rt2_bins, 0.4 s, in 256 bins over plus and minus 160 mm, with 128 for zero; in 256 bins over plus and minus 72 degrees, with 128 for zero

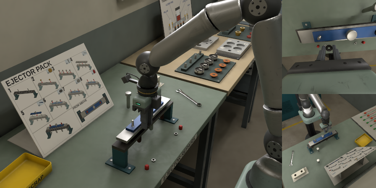R 474 21 133, 0 0 -100, 0 -100 0, 23. Camera 10 841 795, 44 -74 -50, -86 -52 1

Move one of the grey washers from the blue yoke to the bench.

0 103 112 70 128 128 128 254
